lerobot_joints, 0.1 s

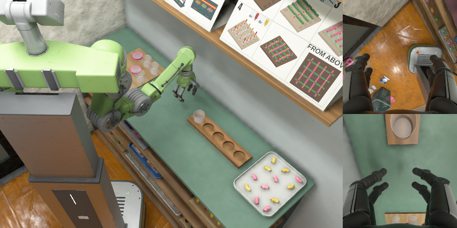R joints 44 -24 83 50 124 142 -50, 365 -472 99, -1 -1 -100, -66 76 0, 55, tips 19 -36 147, 18 36 147, -18 36 147, -18 -36 147. L joints 36 -39 64 90 64 -153 118, 316 369 67, 0 0 -100, 0 -100 0, 126, tips 18 74 147, 18 -74 147, -18 -74 147, -18 74 147. Torso joints 724. Base. Camera -760 -451 1333, 63 3 -78, 3 -100 -1
{"right_j1.pos": 43.6, "right_j2.pos": -23.6, "right_j3.pos": 83.2, "right_j4.pos": 50.0, "right_j5.pos": 124.1, "right_j6.pos": 141.6, "right_j7.pos": -50.0, "right_grip.pos": 44, "right_thumb_x.pos": 18.9, "right_thumb_y.pos": -35.5, "right_thumb_z.pos": 146.8, "right_index_x.pos": 18.4, "right_index_y.pos": 35.5, "right_index_z.pos": 146.5, "right_middle_x.pos": -18.4, "right_middle_y.pos": 36.1, "right_middle_z.pos": 146.8, "right_ring_x.pos": -18.4, "right_ring_y.pos": -36.1, "right_ring_z.pos": 147.0, "left_j1.pos": 36.0, "left_j2.pos": -38.9, "left_j3.pos": 64.2, "left_j4.pos": 89.5, "left_j5.pos": 64.4, "left_j6.pos": -153.2, "left_j7.pos": 118.5, "left_grip.pos": 100, "left_thumb_x.pos": 18.4, "left_thumb_y.pos": 74.0, "left_thumb_z.pos": 146.6, "left_index_x.pos": 18.4, "left_index_y.pos": -74.1, "left_index_z.pos": 146.5, "left_middle_x.pos": -18.4, "left_middle_y.pos": -74.1, "left_middle_z.pos": 146.5, "left_ring_x.pos": -18.4, "left_ring_y.pos": 74.1, "left_ring_z.pos": 146.5, "t1.pos": 724.1, "forward.pos": 0.0, "left.pos": 0.0, "turn_left.pos": 0.0}

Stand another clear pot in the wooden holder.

{"right_j1.pos": 34.8, "right_j2.pos": -17.5, "right_j3.pos": 78.5, "right_j4.pos": 48.9, "right_j5.pos": 124.2, "right_j6.pos": 142.2, "right_j7.pos": -41.4, "right_grip.pos": 44, "right_thumb_x.pos": 18.9, "right_thumb_y.pos": -35.5, "right_thumb_z.pos": 146.9, "right_index_x.pos": 18.4, "right_index_y.pos": 36.1, "right_index_z.pos": 147.3, "right_middle_x.pos": -18.4, "right_middle_y.pos": 36.1, "right_middle_z.pos": 147.0, "right_ring_x.pos": -18.4, "right_ring_y.pos": -36.0, "right_ring_z.pos": 147.0, "left_j1.pos": 36.1, "left_j2.pos": -38.9, "left_j3.pos": 64.2, "left_j4.pos": 89.5, "left_j5.pos": 64.5, "left_j6.pos": -153.2, "left_j7.pos": 118.4, "left_grip.pos": 100, "left_thumb_x.pos": 18.4, "left_thumb_y.pos": 74.0, "left_thumb_z.pos": 146.6, "left_index_x.pos": 18.4, "left_index_y.pos": -74.1, "left_index_z.pos": 146.5, "left_middle_x.pos": -18.4, "left_middle_y.pos": -74.1, "left_middle_z.pos": 146.5, "left_ring_x.pos": -18.4, "left_ring_y.pos": 74.1, "left_ring_z.pos": 146.5, "t1.pos": 724.1, "forward.pos": 0.2, "left.pos": -0.1, "turn_left.pos": 0.0}
